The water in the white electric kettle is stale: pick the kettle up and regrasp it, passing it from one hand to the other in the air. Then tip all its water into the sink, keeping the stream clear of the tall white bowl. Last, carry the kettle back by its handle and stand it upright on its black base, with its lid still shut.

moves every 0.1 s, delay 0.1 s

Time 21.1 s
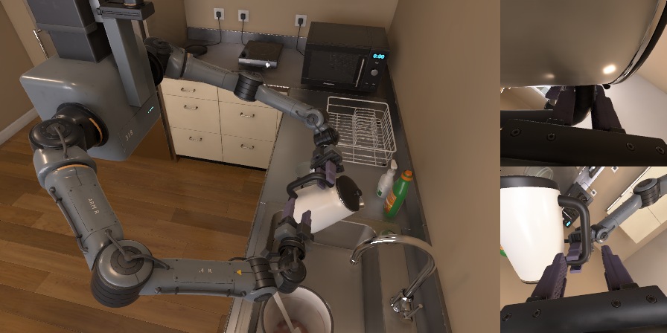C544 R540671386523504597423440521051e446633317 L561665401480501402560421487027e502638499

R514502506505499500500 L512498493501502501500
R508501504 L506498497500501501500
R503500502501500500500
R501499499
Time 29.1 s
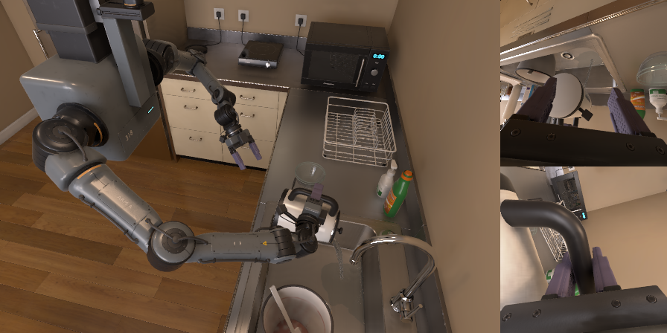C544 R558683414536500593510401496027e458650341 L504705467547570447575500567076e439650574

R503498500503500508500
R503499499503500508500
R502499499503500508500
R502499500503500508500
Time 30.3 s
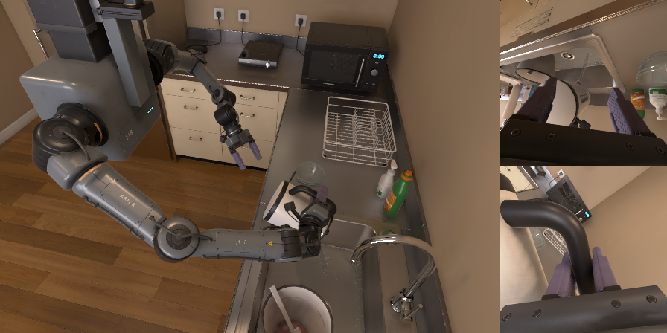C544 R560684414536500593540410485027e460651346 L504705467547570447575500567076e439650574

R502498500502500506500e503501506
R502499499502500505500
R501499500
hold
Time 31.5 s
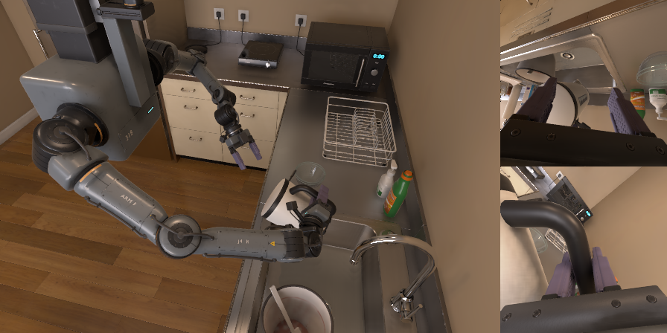C544 R561684414536500593544412483027e460651347 L505705467547570447575500567076e439650574

hold
hold
hold
hold
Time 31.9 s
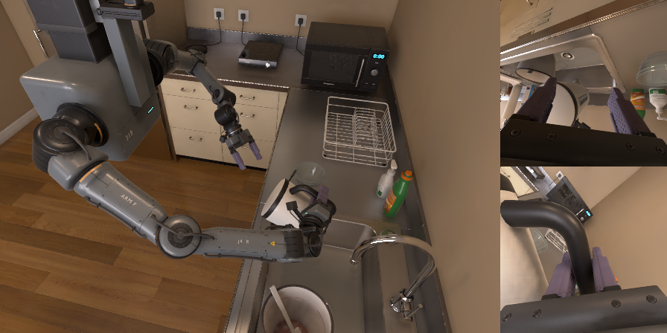C544 R561684414536500593544412483027e460651347 L504705467547570447575500567076e439650574

hold
hold
hold
hold
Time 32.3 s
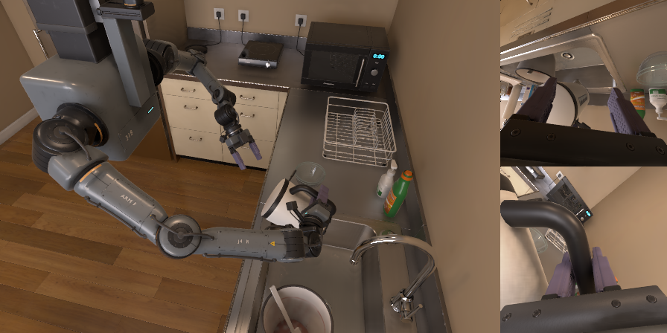C544 R561684414536500593544412483027e460651347 L505705467547570447575500567076e439650574

hold
hold
hold
hold
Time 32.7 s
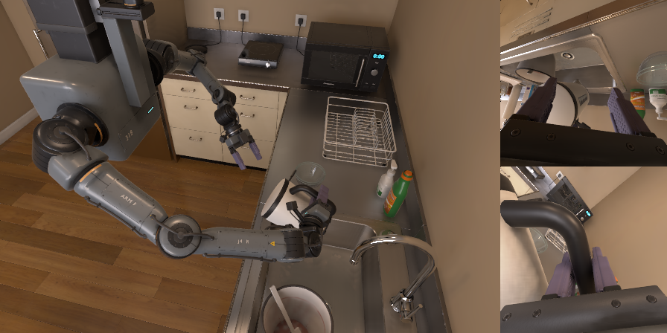C544 R561684414536500593544412483027e460651347 L505705467547570447575500567076e439650574

hold
hold
hold
hold
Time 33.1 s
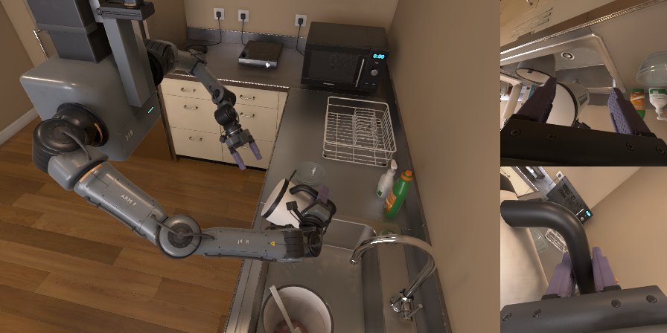C544 R561684414536500593544412483027e460651347 L504705467547570447575500567076e439650574

hold
hold
hold
hold
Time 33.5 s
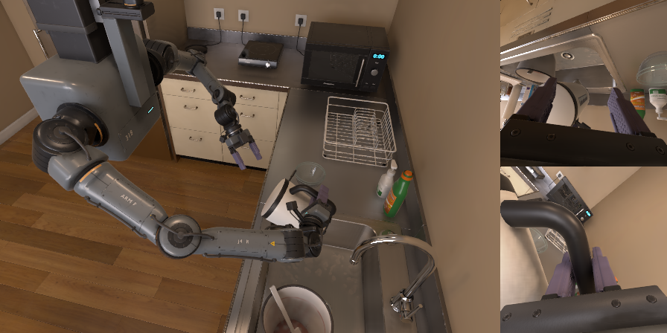C544 R561684414536500593544412483027e460651347 L505705467547570447575500567076e439650574

hold
hold
hold
R500497500500500499500
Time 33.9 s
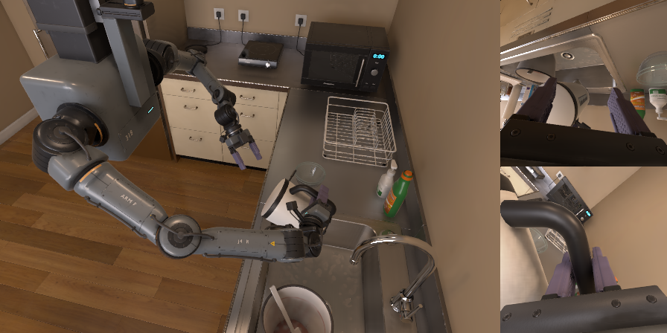C544 R561684414536500593544412483027e460651347 L504705467547570447575500567076e439650574

R499496500499500496500
R499496500498500494500
R498494501497500492500
R497493501495500489500
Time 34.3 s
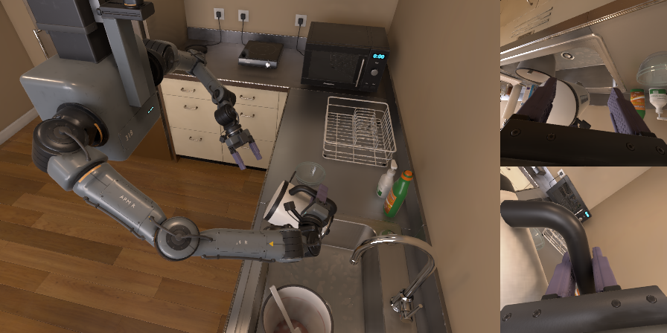C544 R560683414536500593532406487027e459652345 L505705467547570447575500567076e439650574

R496493501495500486500
R496493500495500486500
R496493501494499486500
R496492501494500485500
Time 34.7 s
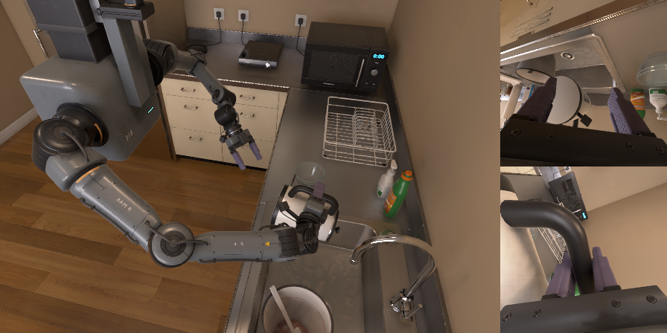C544 R558680414536500593508400497027e457652341 L504705467547570447575500567076e439650574

R496491501495500485500
R494492502495499486500
R492492502494499485500
R488491504494499484500
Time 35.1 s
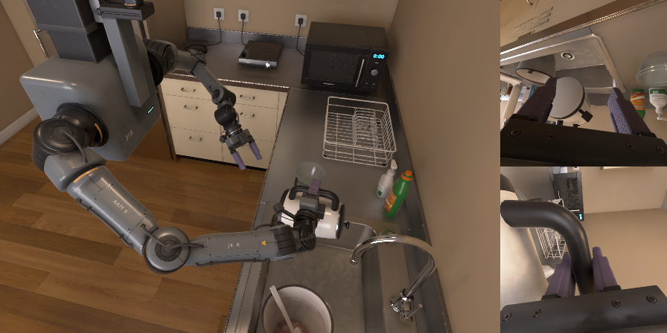C544 R555677415535500594479402508027e454651337 L505705467547570447575500567076e439650574

R483490505495499484500
R477489507495499485500
R473488509495498484500
R470487510495498484500
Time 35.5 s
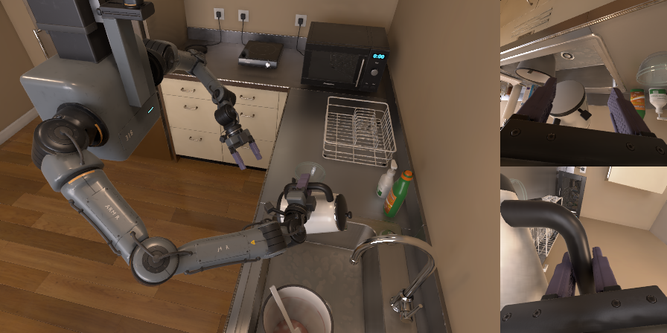C544 R546674418534499594459410514027e448652330 L504705467547570447575500567076e439650574

R468488511495498484500
R467487511495497483500
R467487511495497483500
R468486510495498483500
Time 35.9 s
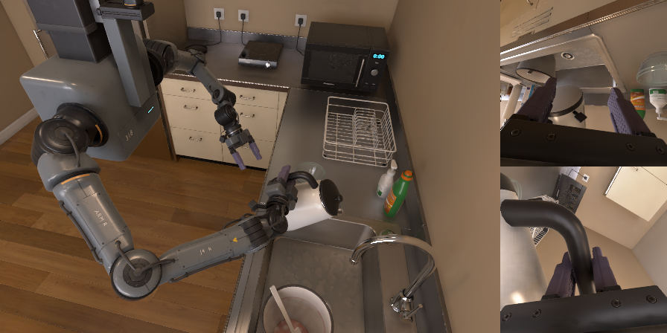C544 R529668424531499595435427520027e440651322 L505705467547570447575500567076e439650574

R467487511495498483500
R468487511495497482500
R469487511494497482500
R473489509495498484500e492490489
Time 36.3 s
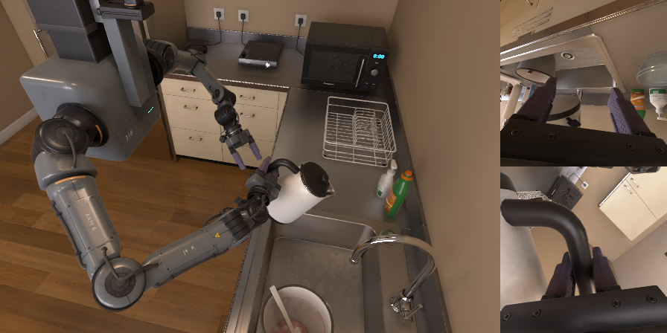C544 R517664428528499596420445523027e434648316 L505705467547570447575500567076e439650574

R477491507496498487500
R483493505497498491500
R489494504498499493500
hold
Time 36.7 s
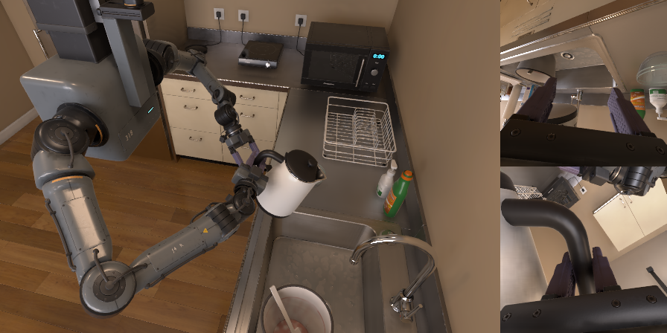C544 R508661430526500596413457524027e432646313 L504705467547570447575500567076e439650574

R499498501499499496500
hold
R501498500499500497500
B500501501
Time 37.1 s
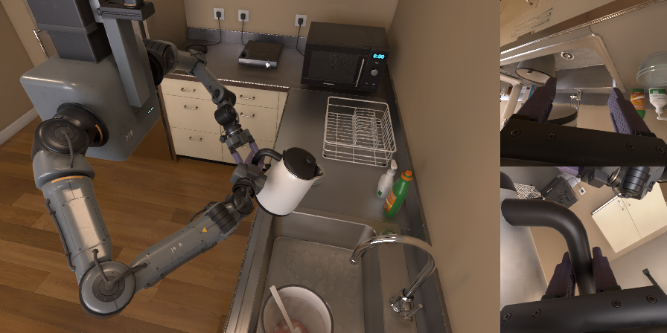C544 R508661431526500597412458523027e432646313 L505705467547570447575500567076e439650574

R501498500499500497500 B501504505
B501509512
R501497501500500497500 B502516521
B502523530
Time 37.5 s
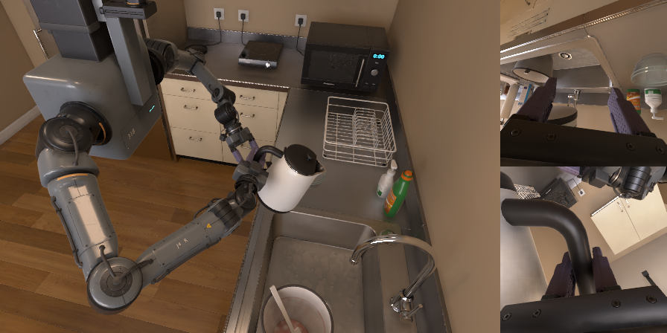C544 R510661438522500598411459520027e438646318 L505705474549570449572500569076e436650579

B501530538
B502535546
B503541553
B504545560
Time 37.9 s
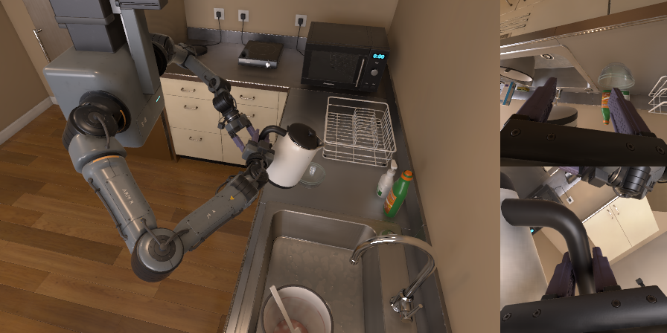C544 R513661468508500600409459508027e459646340 L504705503556570456562500578076e421650598

B505549565
B505553570
B505556574
B505559577
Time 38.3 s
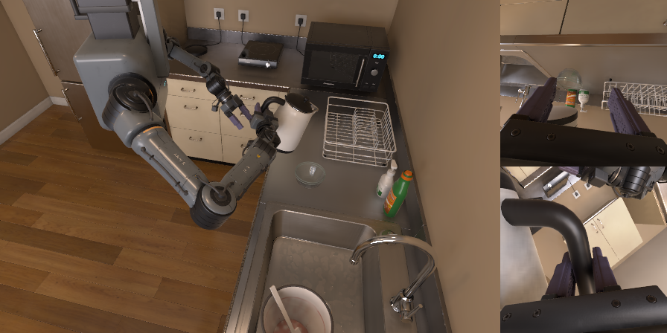C544 R511661522484500599410459485027e486646378 L493705553565570471541500591076e394650622

B505560579
B504561580
R500499499499500497500 B504561580
B505560579
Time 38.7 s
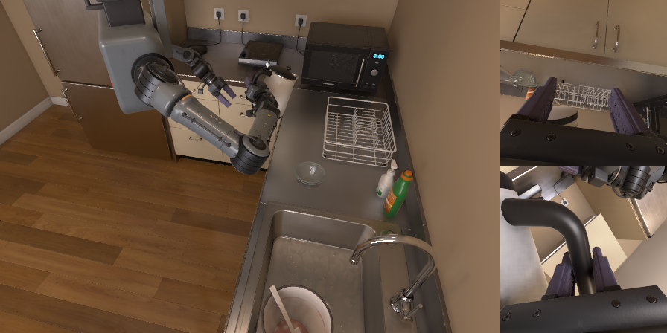C544 R497661567463500593415459466027e506646428 L473705594570570485521500598076e357650642

R500498500 B505559577
B504557575
B504554571
B504550566
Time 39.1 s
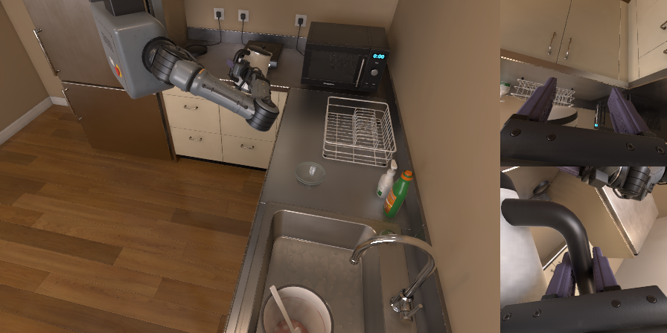C544 R472661612442501582425459448027e513646478 L442705632571570502498500600076e319650652

R502499499501501498500 B505545560
B504540554
R501498499 B504535547
R501498499501500498500 B504530539
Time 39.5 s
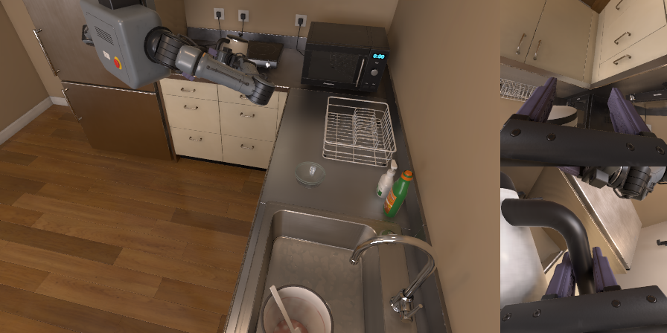C544 R448661640430501571435459436027e511646514 L415705655570570514481500598076e290650653

B503524531
B502517523
B501511514
R501499499501501498500 B501504506
